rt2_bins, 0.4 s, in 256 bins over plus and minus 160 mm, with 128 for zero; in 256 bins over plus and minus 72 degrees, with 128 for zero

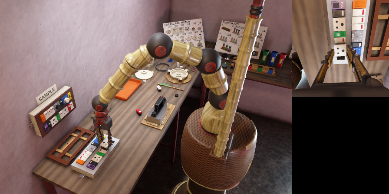R 570 278 93, 1 0 -100, 100 1 1, 43. Base. Camera -47 1026 1122, 35 -72 -61, -90 -44 0

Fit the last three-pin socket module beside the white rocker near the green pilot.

0 128 128 125 128 128 128 192 128 128 128
